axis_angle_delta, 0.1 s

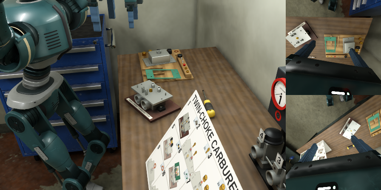R 390 -147 411, 0 0 -100, 0 100 0, 110. L 355 236 285, -1 0 -100, -15 99 0, 110. Base. Camera 738 -925 674, -25 80 -54, 96 26 -5

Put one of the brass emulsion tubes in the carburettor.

right position: 0.0 0.0 0.0
left position: 2.5 4.5 -2.2; rotation: 0.09 0.03 1.00 5.0
base: 0.0 0.0 0.0
